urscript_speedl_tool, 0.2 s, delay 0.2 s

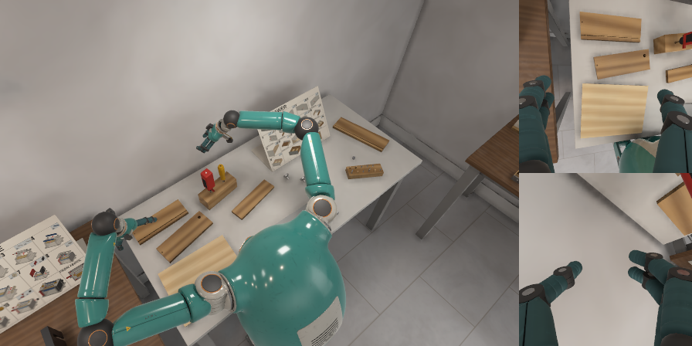R -273 1115 1012, -63 75 17, -18 7 -98, 57, tips 0 -38 145, 12 37 146, -12 37 146. L -457 1072 540, 1 94 35, 79 -22 57, 126, tips 0 75 145, 12 -74 147, -12 -74 147. Base. Camera 1403, -1 80 60, 100 2 0

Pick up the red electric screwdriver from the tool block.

speedl(in_tool([0.007, 0.138, 0.014, -0.40, 0.65, -0.91]), a=5) # right
rq_move(137) # right
set_thumb([0.000, 0.000, 0.000]) # right
set_index([0.000, 0.000, 0.000]) # right
set_middle([0.000, 0.000, 0.000]) # right
speedl(in_tool([0.000, 0.000, 0.000, 0.00, 0.00, 0.00]), a=5) # left
rq_move(0) # left
set_thumb([0.000, 0.000, 0.000]) # left
set_index([0.000, 0.000, 0.000]) # left
set_middle([0.000, 0.000, 0.000]) # left
set_base([0.000, 0.000, 0.00])
